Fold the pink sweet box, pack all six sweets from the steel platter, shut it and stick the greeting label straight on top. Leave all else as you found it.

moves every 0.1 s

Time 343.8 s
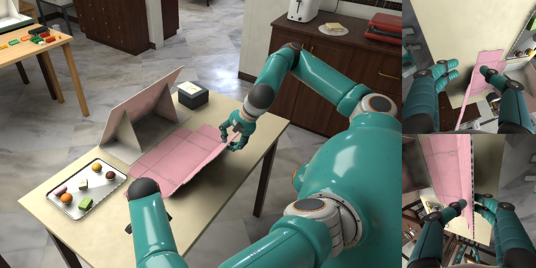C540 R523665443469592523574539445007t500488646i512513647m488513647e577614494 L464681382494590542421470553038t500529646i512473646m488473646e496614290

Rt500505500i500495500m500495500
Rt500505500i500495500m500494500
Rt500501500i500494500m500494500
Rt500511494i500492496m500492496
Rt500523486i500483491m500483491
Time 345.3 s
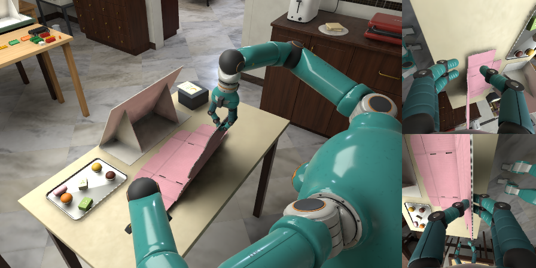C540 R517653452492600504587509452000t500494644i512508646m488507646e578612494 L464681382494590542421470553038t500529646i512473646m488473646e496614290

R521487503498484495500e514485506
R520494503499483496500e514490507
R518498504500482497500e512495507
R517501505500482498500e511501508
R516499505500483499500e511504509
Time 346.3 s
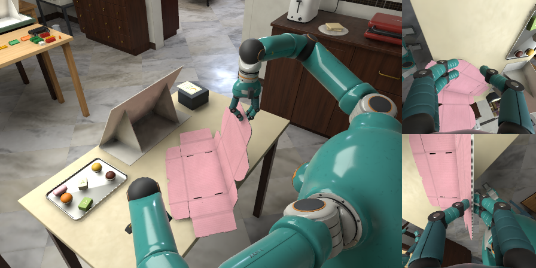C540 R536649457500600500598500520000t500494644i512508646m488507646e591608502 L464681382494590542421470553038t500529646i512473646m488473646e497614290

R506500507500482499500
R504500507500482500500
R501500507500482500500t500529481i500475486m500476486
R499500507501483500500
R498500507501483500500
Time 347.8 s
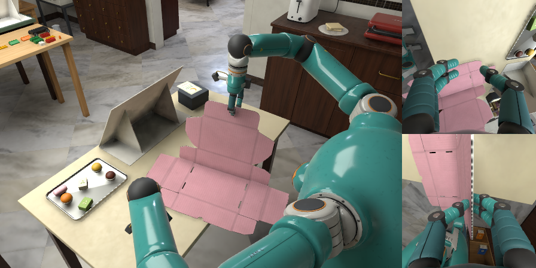C540 R528649466500600500533500594000t500494644i512508646m488507646e589610502 L464681382494590542421470553038t500529646i512473646m488473646e496614290

R484500501500482500500e491492492
R483500500501482501500e489497492
R481500499501482501500
R480501498500482500500
R479501497500482500500
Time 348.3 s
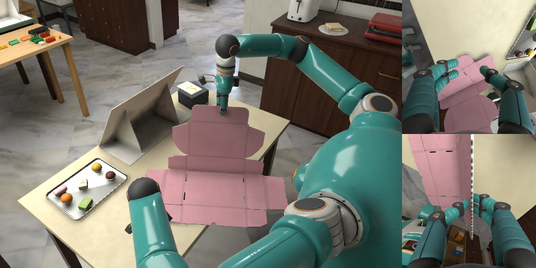C540 R518649466500600500499500600000t500494644i512508646m488507646e583609497 L464682382494590542421470553038t500529646i512473646m488473646e496614290

R479500497500482500500
R478499497500482500500
R475502498500482500500
R470508500501482500500
R465513502501482500500
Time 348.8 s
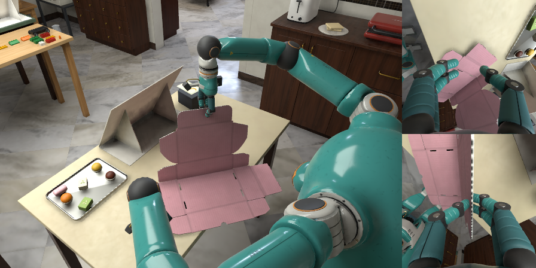C540 R504651465500600500466500594000t500494644i512508646m488507646e572611488 L464681382494590542421470553038t500529646i512473646m488473646e496614290

R462517504500482500500
R468516504500485501500
R484509502t500528482i500474485
R496501501501498501500
R500499501
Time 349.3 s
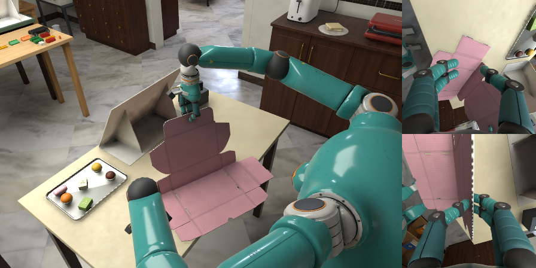C540 R492656466500600500447500585000t500494644i512508646m488507646e563614479 L464681382494590542421470553038t500529646i512473646m488473646e496614290

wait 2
Rt500516491i500485493m500486493
Rt500502499i500498499m500498499
Rt500499500i500501500m500501500
Rt500498500i500502500m500502500
Rt500497500i500503500m500503500
Rt500492500i500506499m500506499
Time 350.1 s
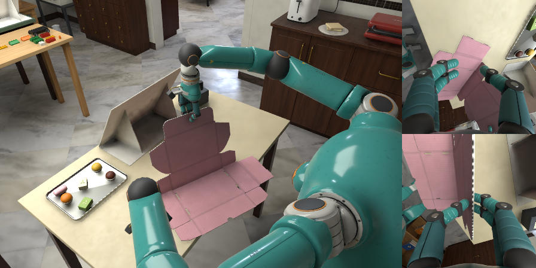C540 R492656467499600500447500585002t500491645i512511647m488510647e563614479 L464681382494590542421470553038t500529646i512473646m488473646e496614290

Rt500482500i500515499m500515499
Ri500514500m500514500
Rt500489500
hold
hold
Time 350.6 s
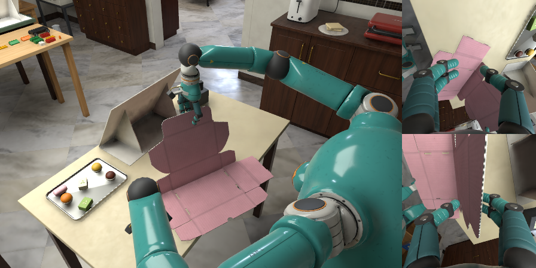C540 R492656467499600500447500585035t500474645i512526647m488525646e563614479 L464681382494590542421470553038t500529646i512473646m488473646e496614290

Rm500501500
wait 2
R500490500499501500500t500501500i500498500m500499500
R502468499499503500500t500509498i500492498m500493498
R505460497499508501500
R509473495499513502500t500504499i500497499m500497499
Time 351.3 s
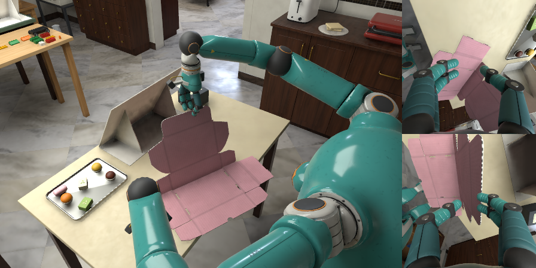C540 R493645466498600499452500588024t500480644i512521645m488521645e564608477 L464681382494590542421470553038t500529646i512473646m488473646e496614290

R512491495498517502500t500495501i500504501m500504501
R513501495497519502500t500492502i500507502m500506502
R513504495497519503500i500505501
R512505494497518503500
R513505494497518502500i500501500
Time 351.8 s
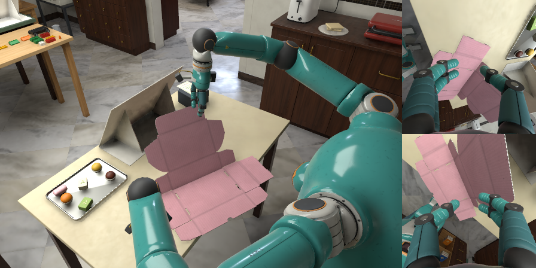C540 R499645463493600496485503599035t500473645i512526647m488526647e571608486 L464681382494590542421470553038t500529646i512473646m488473646e496614290

R513505494497518502500
R512505494497518503500
R512506494497519503500
R512505494497519502500t500499500i500501500m500501500
R513505494497518502500
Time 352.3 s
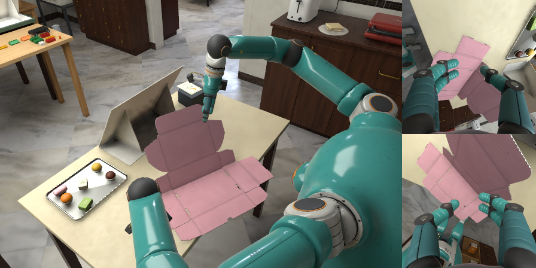C540 R506648459486599495520507598036t500473645i512526647m488526647e578610494 L464681382494590542421470553038t500529646i512473646m488473646e496614290

R513505494497518503500e513497510
R513505495497518503500
R513505494497518502500 L502500503499497498500
R512504494497518502500 L505499507498491495500
R512506494497519502500 L508500510497486492500
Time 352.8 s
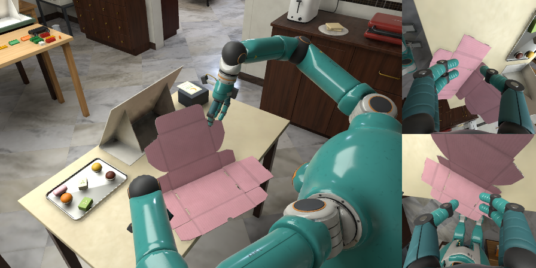C540 R513650456479598496551514585037t500472645i512527647m488527647e584609498 L465681384494591540417473548038t500529646i512473646m488473646e495615292

R512506494497519502500 L509500512497485490500
R512506494497518503500 L508500512498485491500
R512506494497518503500 L509500512498485491500
R511509494497518502500 L510500511497485491500
R509513496497518502500 L508500511497485491500e491502514
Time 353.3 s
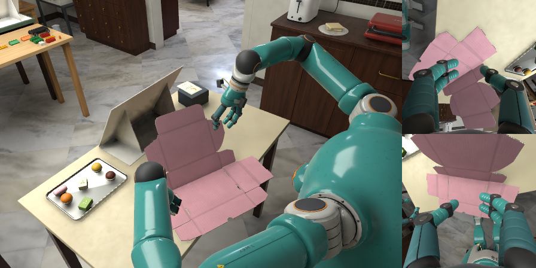C540 R519654453473596500576521561037t500472645i512527647m488527647e589609501 L471681390500594535403491523038t500529646i512473646m488473646e490619298

R508517496497518502500 L508500512498484491500
R507519496497519503500 L509500512498484490500
R506522497497519503500 L509500511498485490500
R505523497497518502500 L508499511497485491500
R505523497497518502500 L508500511497485491500
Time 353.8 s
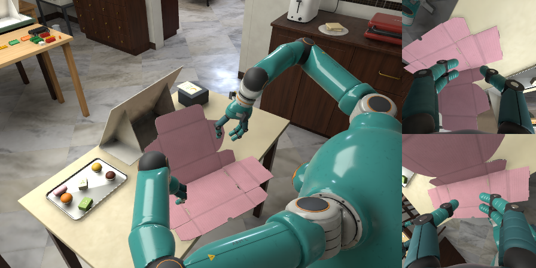C540 R523665451470595505591527530037t500472645i512527647m488527647e590613503 L475681396507595532401510493038t500529646i512473646m488473646e486620305

R505523497498518503500 L508500511498485491500
R505523497498518503500e496508500 L509500511498485491500
R505524497497518502500e495508499 L509500511498485491500
R505524497497519502500 L508501511497485491500
R505523497497519503500 L508500511497485491500
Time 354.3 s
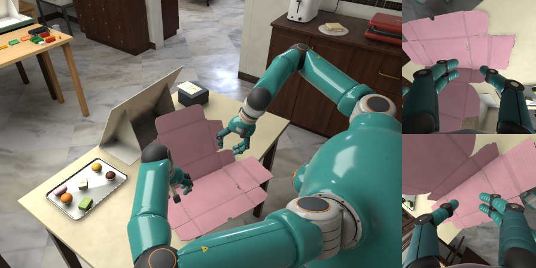C540 R525677450468594511595532499037t500472645i512527647m488527647e587618502 L480681402514594531409524467038t500529646i512473646m488473646e483622311

R505523497497518503500 L509500511498485491500
R505523497497518502500 L509500511498485491500
R505523496497518502500 L508500511498485490500t500492500i500507500m500507500
R505523497497519503500 L508501511497485490500t500488500i500511500m500512500
R505523497497519503500 L508501511497485491500t500488500i500512500m500512500
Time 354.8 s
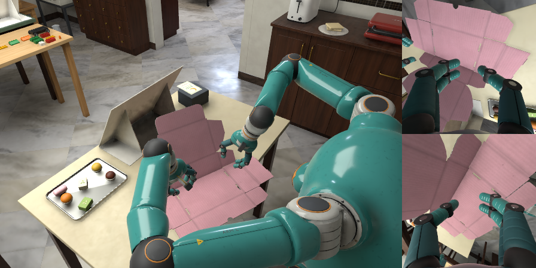C540 R528690448468593518586536465037t500472645i512527647m488527647e583628501 L485681408522592532427537442032t500525646i512476646m488476647e480624316

R505523497497518502500 L509500511498485491500t500495500i500505500m500505500
R504519497498514502500e493512495 L507500509498487493500t500491497i500506498m500506498
R502509498499508501500e496504497 L503500504t500497500i500502500m500502500
L501499501500499499500t500493498i500505499m500505499
R500500500 Lt500485493i500512496m500513496
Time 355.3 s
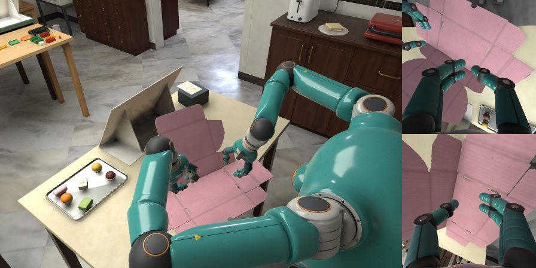C540 R530699447470593522574538444037t500472645i512527647m488527647e580633499 L488681412526591533446542427009t500512645i512486646m488487646e480625319

Lt500501500i500500501m500500501
Lt500494497i500505498m500505498
Lt500508504i500496502m500495502
L501500501
Li500497502
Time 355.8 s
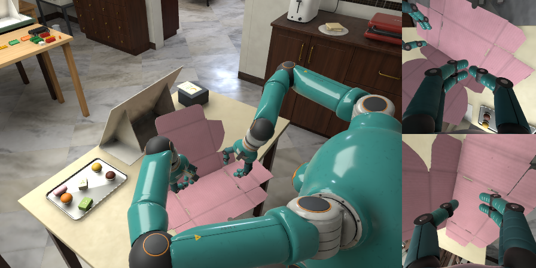C540 R530699447470593522574537444037t500472645i512527647m488527647e580633499 L488681412526591533445542427003t500510644i512490645m488490645e480625319

hold
hold
B500501499
B498504496
B496508492
B495513488
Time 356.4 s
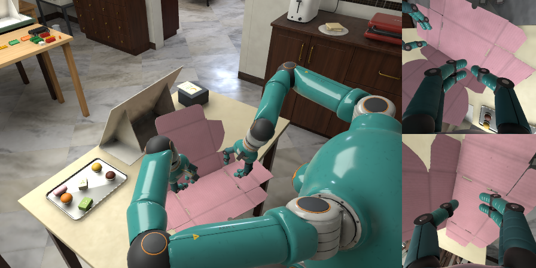C540 R530699447470593523573537443037t500472645i512527647m488527647e581633498 L488681412526591533445542428007t500512645i512488646m488488646e478625319

B493519484
B491523480
L499500499 B490526476
B489529473
B488532471
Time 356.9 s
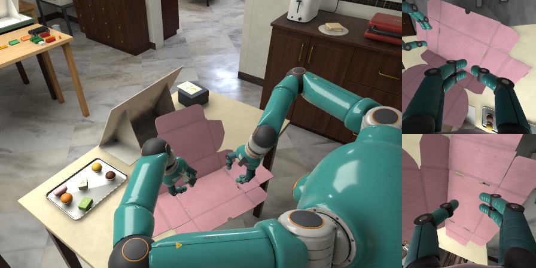C540 R532699439472593525568537437037t500472645i512527647m488527647e587633486 L488681408529591530439542433007t500512645i512488646m488488646e470625316

B487535469
B487536468
B487537467
B486537467
B486536467
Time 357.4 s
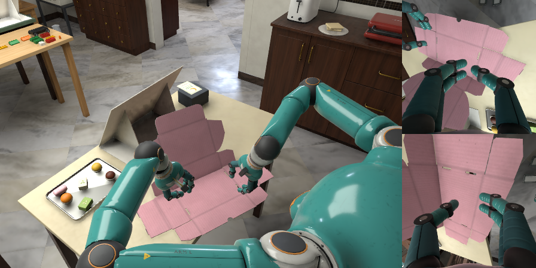C540 R533699429475593528561537430037t500472645i512527647m488527647e594633468 L486681404532591527432542440007t500512645i512488646m488488646e457625314

R500500500 B487535468
B488534470
B488532472
B489528475
B491525478
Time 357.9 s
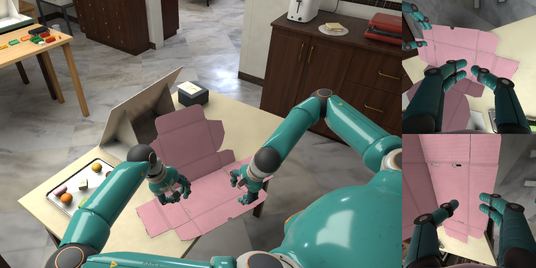C540 R533699418479593531552537423037t500472645i512527647m488527647e598633451 L483681398535591523425542449007t500512645i512488646m488488646e445625313

B492521481
B494516485
B495512489
B497507493
hold
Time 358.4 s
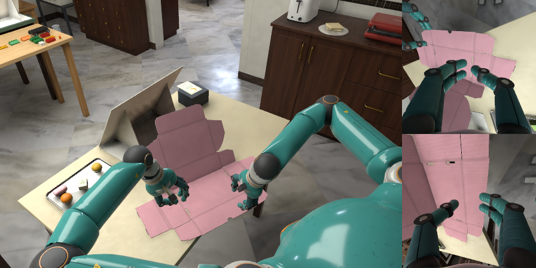C540 R533699413481593532548537420037t500472645i512527647m488527647e599633443 L482681396537591521422542453007t500512645i512488646m488488646e439625313

hold
hold
hold
hold
L494504504506505501500t500504500i500497500m500497500
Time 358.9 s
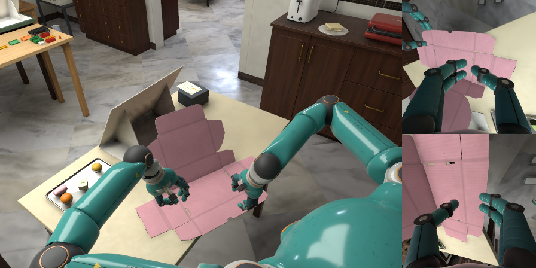C540 R533699413481593532548537420037t500472645i512527647m488527647e599633443 L482681396536591521422542453007t500512645i512488646m488488646e439625313

L489508508511511503500t500506500i500495500m500495500
L487509509513513503500t500507500i500494500m500494500
L486509509513513503500
L486509509513512503500t500505500i500494500m500494500
L487509509513512503500t500504500i500495500
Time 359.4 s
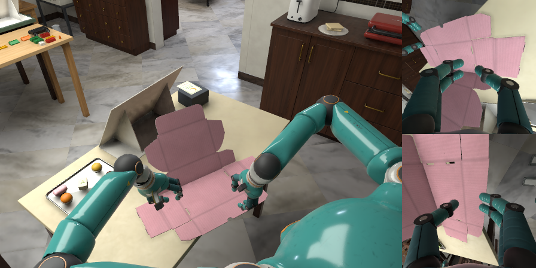C540 R533699413481593532548537420037t500472645i512527647m488527647e599633443 L475686402538587533412545482021t500520645i512482646m488482646e438629310

L487509509513512503500t500506500i500493500m500493500
L486510509513512503500
L486509509514513504500t500507500i500493500m500493500
L487509509514513504500t500504500
L487509510513512503500t500507500i500493500m500493500
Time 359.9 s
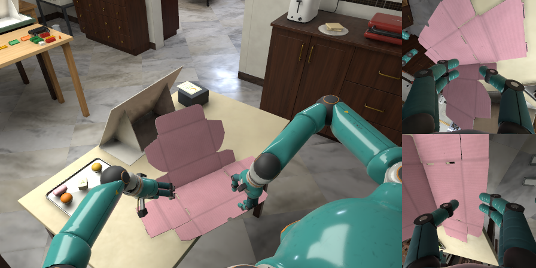C540 R533699413481593532548537420037t500472645i512527647m488527647e599633443 L468691407542579544409540515038t500528645i512473647m488473646e438635307

L487510510513512503500t500504500i500496500m500496500
L487510509513513503500t500507500i500494500m500494500
L487509509513513503500t500504500
L486509510513512503500t500507500i500493500m500493500
L486510510513512503500t500504500i500496500m500496500
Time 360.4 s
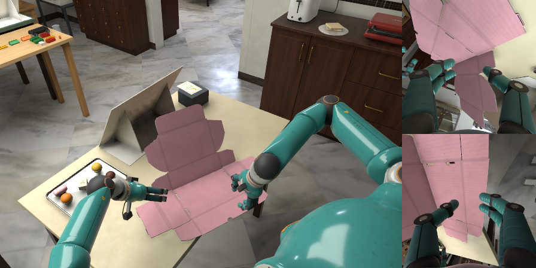C540 R533699413481593532548537420037t500472645i512527647m488527647e599633443 L461695412549571551414529542051t500535645i512467647m488466646e439644309

L487510509513512504500t500507500i500493500m500493500
L487509509514513504500t500504500i500496500m500496500
L486509510514513503500t500507500i500492500m500492500
R498501498 L487511510513512503500t500503500i500496500m500496500
R488508486504500502500 L490518511512511503500t500507500i500493500m500493500
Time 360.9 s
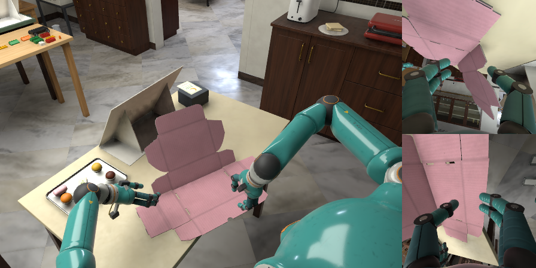C540 R533699413481593532548537420037t500472645i512527647m488527647e599634443 L453701418559559555428509568069t500544645i512457647m488457646e442655315

R477515474508500505500 L496524512510510503500
R472519468509500506500 L514525517507509503500
R472519468509501506500 L531519522504508502500t500501500i500499500m500499500
R478521473510501507500e458518472 L542511526502508502500
R485524480512500508500e466517474 L544505526503508503500i500499500m500499500
